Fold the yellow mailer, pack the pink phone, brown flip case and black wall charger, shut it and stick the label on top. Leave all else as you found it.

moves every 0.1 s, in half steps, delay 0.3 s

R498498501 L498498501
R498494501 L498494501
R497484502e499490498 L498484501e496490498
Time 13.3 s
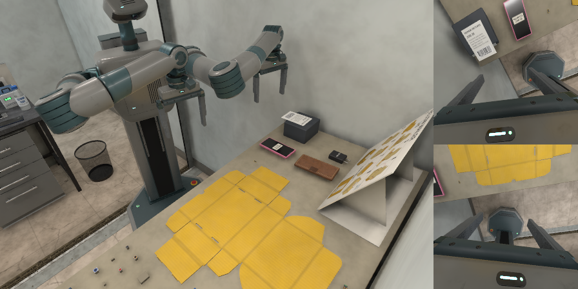C537 R462628450500600500411500455128e394574402 L549638522500600500411500455128e500584454

R497470502e499474498 L497468502e496474498
R497452502e499458498 L497452502e496458498
R497438502e500446500 L497436502e496446498
R498430501e498440501 L498430501e496440498
R498436501e500444500 L498434501e496442498
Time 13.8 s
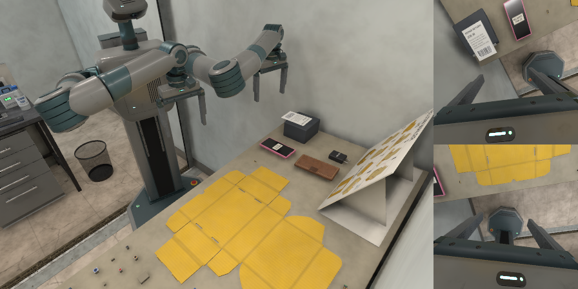C537 R462627450500600500411500455128e394573402 L549637522500600500411500455128e500582454

R498438501e499444498 L498438501e496444498
R496438501e499444498 L496438501e496444498
R496438501e499442498 L496438501e496444498
R496436501e499442498 L497436502e496442498
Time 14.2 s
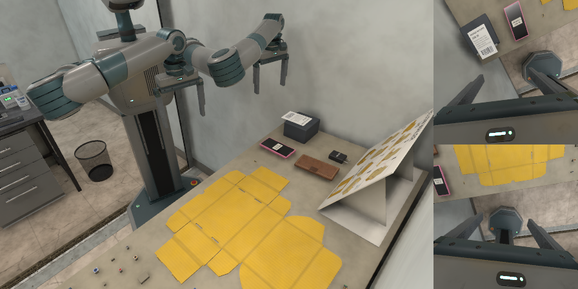C537 R462617450500600500411500455128e394563402 L549627522500600500411500455128e500573454

R497438502e499442498 L497436502e496442498
R498436501e500442500 L498436501e497442499
R498440501e500446500 L498440501e496446498
R498446501e499450498 L498444501e496452498
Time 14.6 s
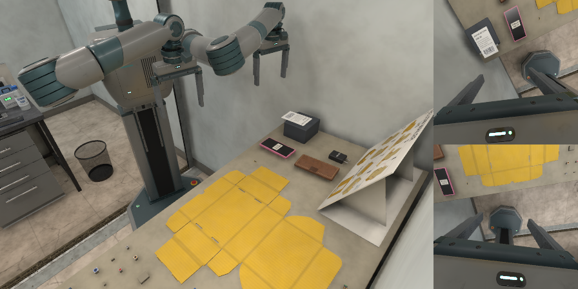C537 R462607450500600500411500455128e394554402 L549617522500600500411500455128e500563454

R497452502e499454498 L497450502e498456497
R497460502e499458496 L497458502e498462497
hold
R498486501
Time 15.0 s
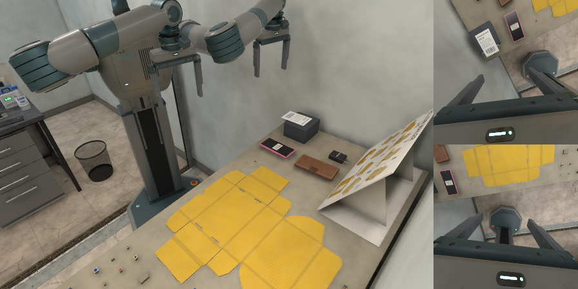C537 R462598450500600500411500455128e394544403 L549608522500600500411500455128e500554454

hold
hold
hold
R497496502
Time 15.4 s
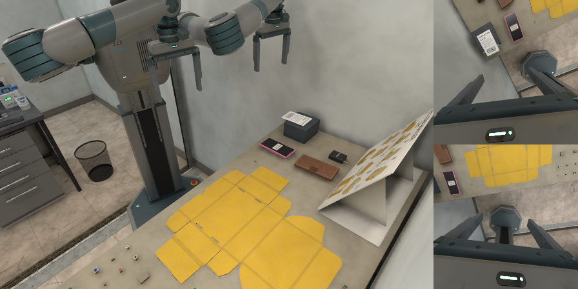C537 R462593450500600500411500455128e394539402 L549603522500600500411500455128e500549454

hold
hold
B501495504
B504486511
B509473520
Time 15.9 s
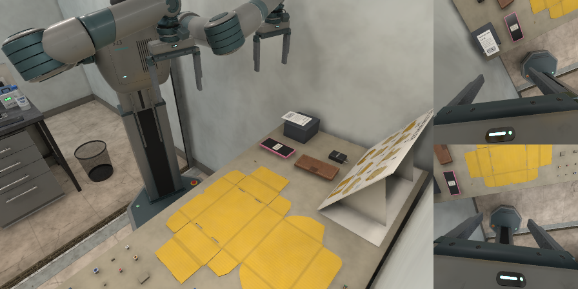C537 R462593450500600500411500455128e394539402 L549603522500600500411500455128e500549454

B513462529
B516452536
B518444542
B520439546
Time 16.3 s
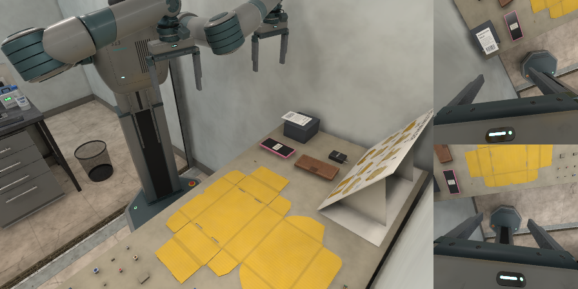C537 R461593449499600500412499452128e394539398 L546603523499600500412499452128e499549453

B521437548
B521438548
B520441546
B519446542
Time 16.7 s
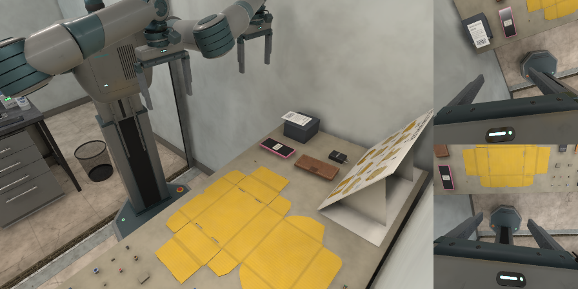C537 R454593439500600500418500442128e394539381 L530603522500600500418500442128e492549448

B516453536
L499498503 B512463529
B508474520
B504486510
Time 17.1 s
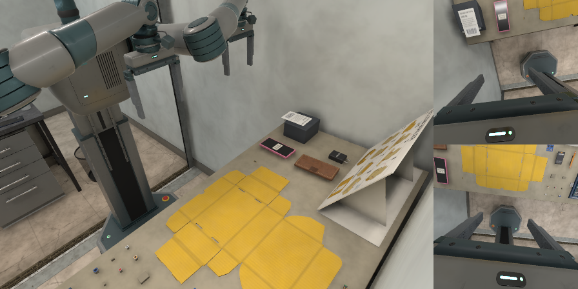C537 R450593428500600500427500432128e398539363 L513603521500600500427500432128e486549443

hold
hold
hold
hold
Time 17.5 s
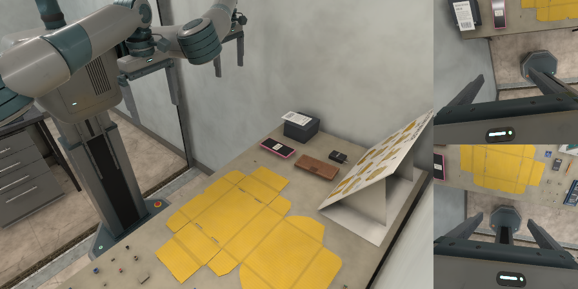C537 R448593422500600500431500427128e400539354 L505602518500600500431500427128e483548439

hold
hold
hold
hold
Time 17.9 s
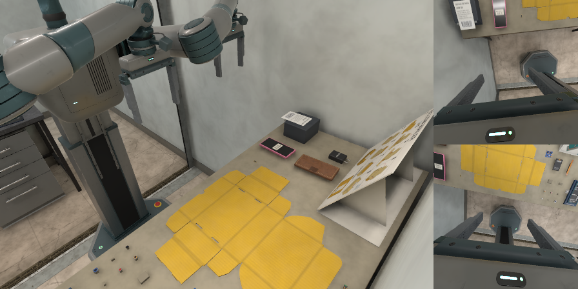C537 R449593423500600500431500427128e400539355 L506603520500600500431500427128e483548439

hold
Le492486495
Le481452493
Le471418495
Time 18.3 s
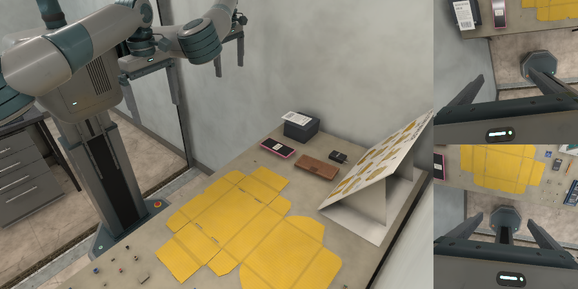C537 R448593422500600500431500427128e400539354 L506603519500600500431500427128e483548439

Le467402500
Le463396505
Le463396510
Le463398517
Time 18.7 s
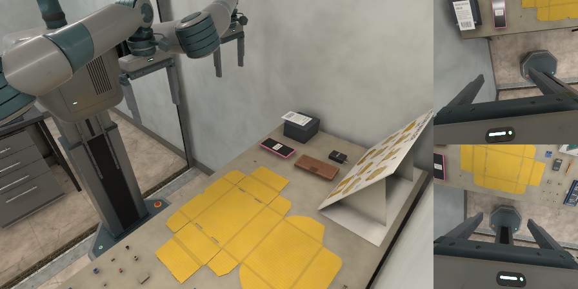C537 R448593423500600500431500427128e400539354 L506603519500600500431500427128e481542439

Le465398523
Le465400530
Le465402535
Le467406541
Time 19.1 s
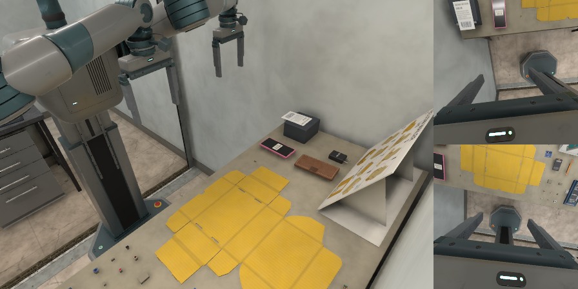C537 R448593423500600500431500427128e400539354 L506603519500600500431499427128e476525441

Le467408545
Le471412550
Le472416556
R497498499500500500494 Le474420560
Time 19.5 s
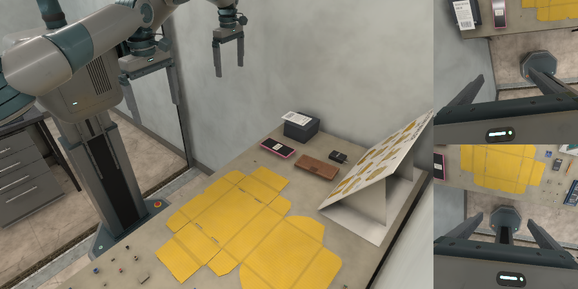C537 R448593423500600500431500427128e400539354 L506603519499600500431499427128e471509447

R504512481 L510506479502500496500e473448532
R515530454499500498493 L527520446505502492500e470490486
R526550426499502498500 L543534412507502488500e467530443
R533564404499502498494 L553542391507502486500
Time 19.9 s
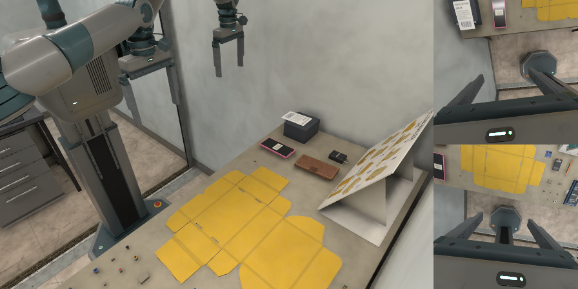C537 R448593423500600500431500427128e400539354 L506603519500600500431500427128e467495456

R535570393499502498500 L556546385506502484500
R537572392 L557548386506504484500
R530558414 L544540409505504485500e472544446
R517536446 L528524444e483504489
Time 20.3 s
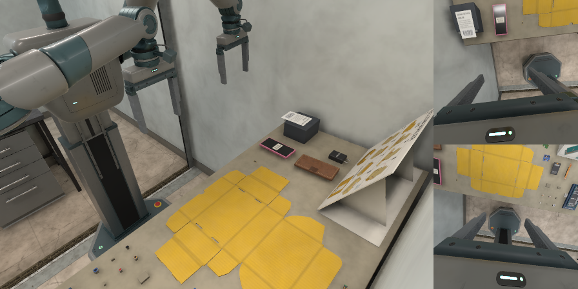C537 R452599414500600500431500428111e397544350 L512607509504600503431505428128e462496451

Le497466528
L502500496499500498500e507448551
R500500500497500499495 L500498500497500499497e511444557
R508516476499502498500 L512510475501500497500e507472529
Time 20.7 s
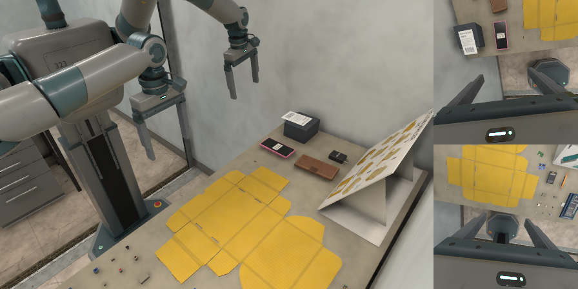C537 R457609399500600500431500428111e393552345 L520614493512599507430513429128e457503442

R523540440499502498491 L531524442503502491500
R533562407499502498500 L548538409506502487500
R541574390499502498494 L555544390507504486500
R540576386498502497500 L556546385506504484500e483576430
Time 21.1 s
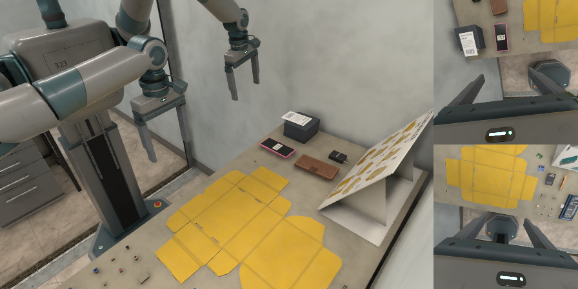C537 R458610398501600499431500428106e392552345 L521615492513599506430513429125e457494450

R541576387498502497495 L557548386506504484497e491560449
R540572393 L557548389506504484500e497552462
R539570396496500498494 L558548391506504484500e505548471
R539570398495500496500 L558548388505504482500e509554470
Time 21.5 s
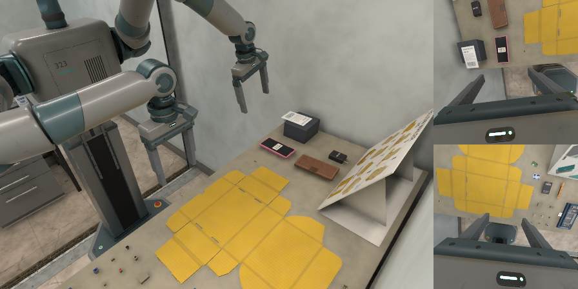C537 R464621382501600499430500429094e389559342 L529621477519598510431521431125e455503440

R537568399495500496494 L560548387505502482500e512560471
R534566409 L561548384505502482500e514568470
R529564417498502497495 L560548387506504484500e515576469
R525566436498502497500 L560546387506504484500e512590464
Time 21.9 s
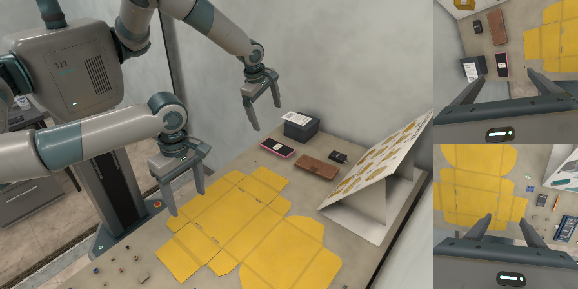C537 R470632365502600498429500429083e388566341 L538629459528595514431529433122e455511435

R519568452496502498494 L560546387505504482497e512596464
R512566471 L560548387505504482497e510606465
R506562484496502498495 L559546390505504482500e511618466
R501552494498502497500 L544538414e510602475
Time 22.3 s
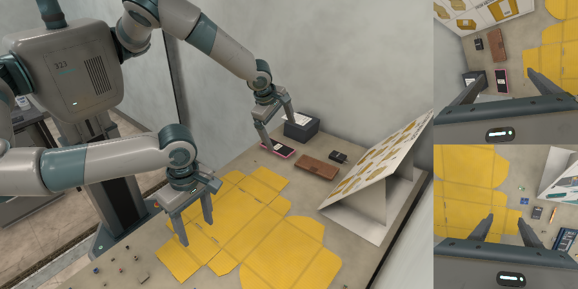C537 R475643351503600497429500430072e389571342 L548637441536592517433538436122e456522430

R500542500498502497500 L527522446502502492500e507568486
R499526503 Le506536494
hold
R498502504
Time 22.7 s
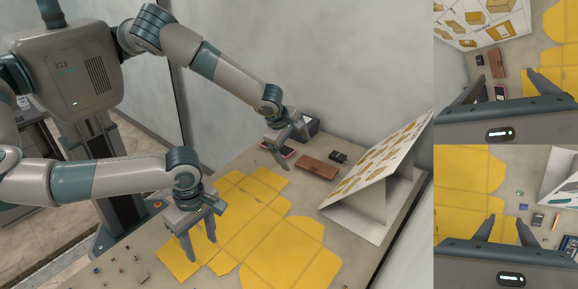C537 R477653347504600496428500430061e390577344 L557644424543588519436545438119e457538425

hold
hold
hold
hold
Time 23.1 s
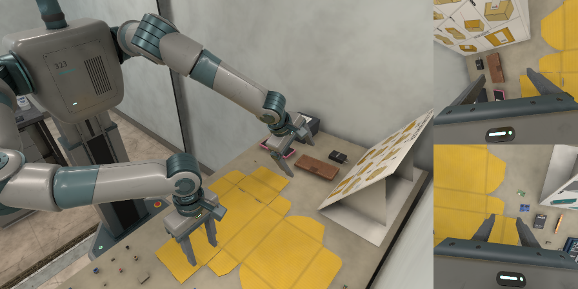C537 R477657347505600495428500431061e389579344 L559645421545587519436547438119e457541424

hold
R498496504 L498496504
R498494504 L496496505
L496496505
R498496504
hold
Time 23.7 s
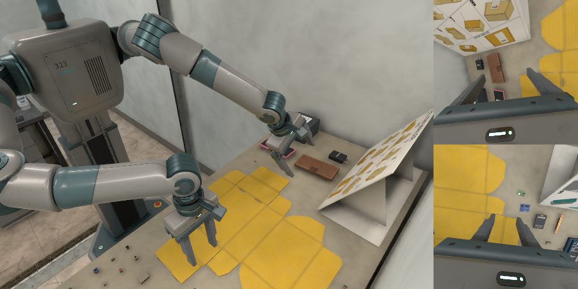C537 R477657347505600495428500431061e389579344 L559645421545587519436547438119e457541424

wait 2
L495502482494498513500
L491506461488498525500e549514520
L489510443484496537500e567526530
L487512437481498541500e575534535
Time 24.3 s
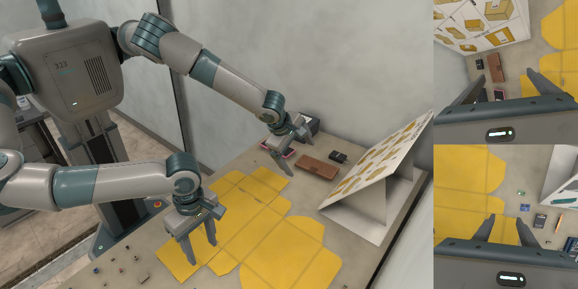C537 R477657348505600495428500431061e389579344 L559645421545587519436547438119e457540424

L486512435480496542500e579548537
L485510433480496542500e585560542
L485510433478496543500e588580547
L485508436480498542500
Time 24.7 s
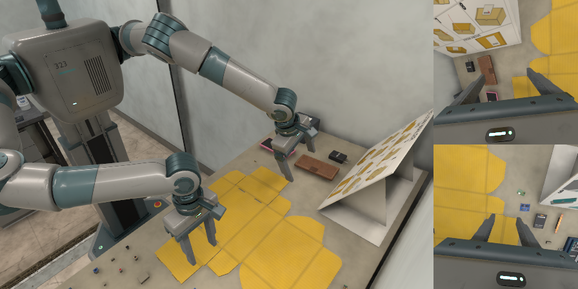C537 R477657348505600495428500431061e389579344 L557647414530594514431532435119e464542427

L488506455485500531500
hold
hold
hold
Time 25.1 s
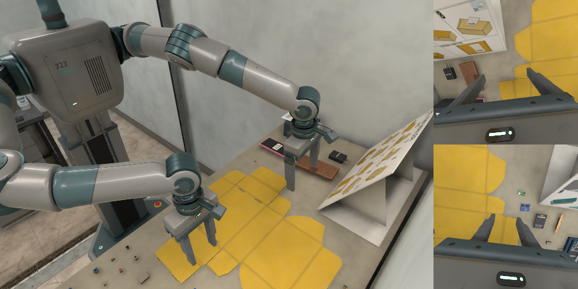C537 R477657348505600495428500431061e389579344 L556649403508600504428509431119e476551433

hold
hold
hold
Le500526500
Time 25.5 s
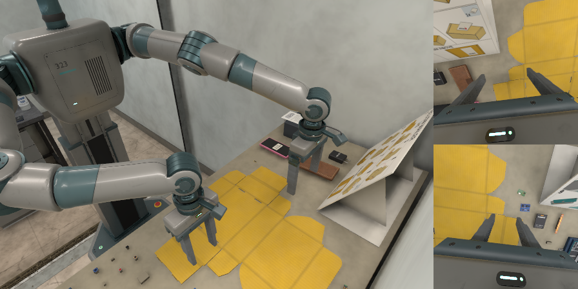C537 R477657348505600495428500431061e389579343 L555650400500600500428500431119e481556437

Le497534495
Le491540489
Le495546492
Le490548492
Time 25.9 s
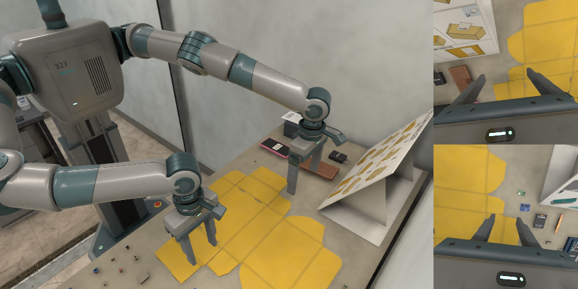C537 R477657348505600495428500431061e389579344 L555649400500600500428500431119e481556437

Re506508506 Le493552493
Le496552498
Le500550500
Re505498504 Le499550503
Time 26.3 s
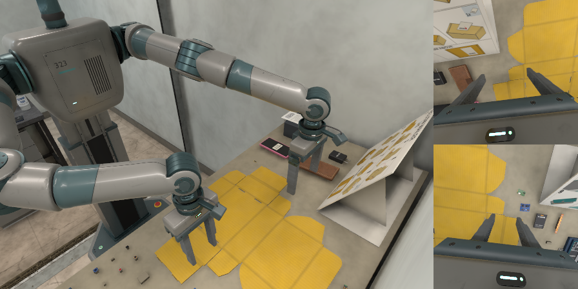C537 R477657348505600495428500431061e389579344 L555649400500600500428500431119e479560434

Le502548506
Le503548508
Le509548511
Le509548513
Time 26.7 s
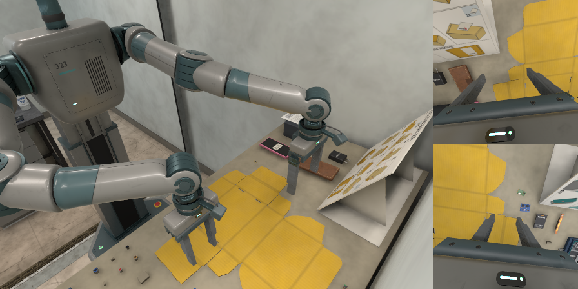C537 R477657348505600495428500431061e389579344 L555649400500600500428500431119e477567433

Le510544515
Le511544517
Le515542519
Le516540521
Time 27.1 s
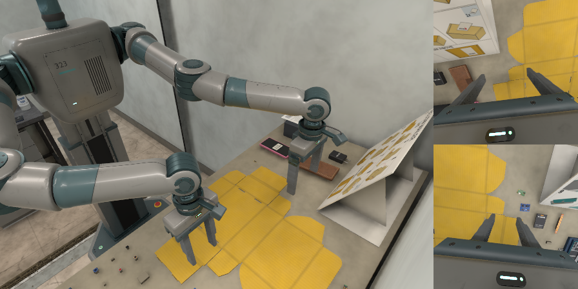C537 R477657348505600495428500431061e389578343 L555649400500600500428500431119e476574433

Le520538523
Le518536524
Le519534526
Le522530526
